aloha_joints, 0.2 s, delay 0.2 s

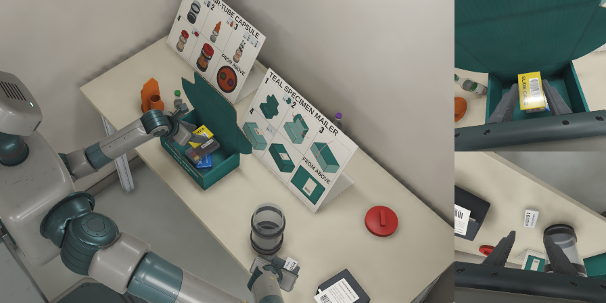R joints 62 64 -117 102 -2 -23 -93, 558 -392 874, 57 22 -79, -35 94 0, 67. L joints 10 2 -17 101 -6 -74 18, 649 142 910, 62 0 -79, 0 -100 0, 55. Torso joints 930. Base. Camera -74 -898 2697, 35 43 -83, 76 -64 -1
[0.174, 0.034, -0.300, 1.769, -0.112, -1.288, 0.311, 0.43, 1.088, 1.116, -2.039, 1.777, -0.037, -0.400, -1.619, 0.53, 0.930, 0.000, 0.000, 0.000]

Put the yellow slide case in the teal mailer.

[0.178, 0.029, -0.301, 1.665, -0.121, -1.190, 0.324, 0.35, 1.088, 1.116, -2.039, 1.777, -0.037, -0.399, -1.619, 0.53, 0.930, 0.000, 0.000, 0.000]
